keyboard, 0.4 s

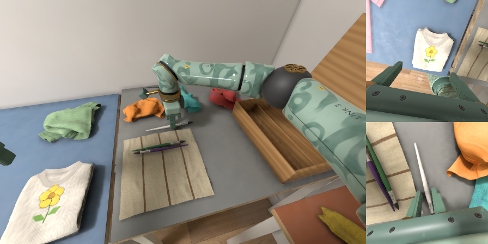R -42 403 388, 0 100 0, -23 0 97, 23. L -364 220 115, 0 100 0, 97 0 25, 110. Base. Head -14 46. Camera 426, 0 72 70, 100 0 0

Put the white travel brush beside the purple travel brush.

R> f7 w1
